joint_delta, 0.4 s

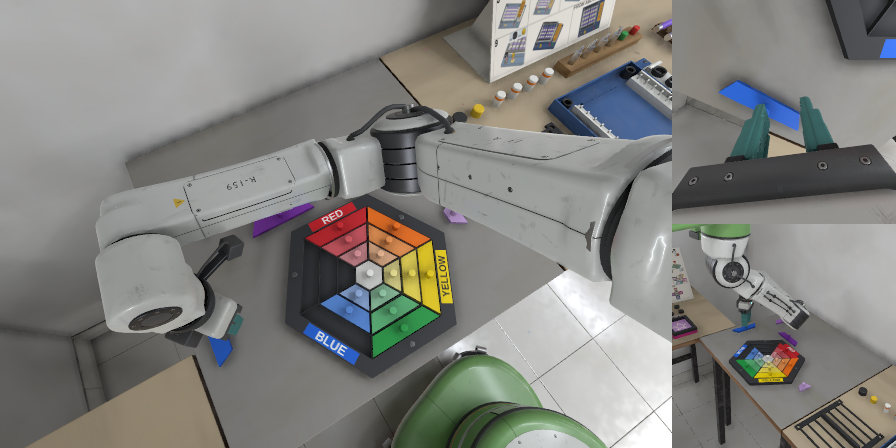R joints 27 49 -89 102 -130 99 136, 666 229 66, -1 0 -100, -91 -42 1, 38. Torso joints 530. Base. Head -45 66. Camera 484 153 608, 29 -29 -91, -71 -71 0

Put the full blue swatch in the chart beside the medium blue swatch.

R444499530428489473498500 B500500500
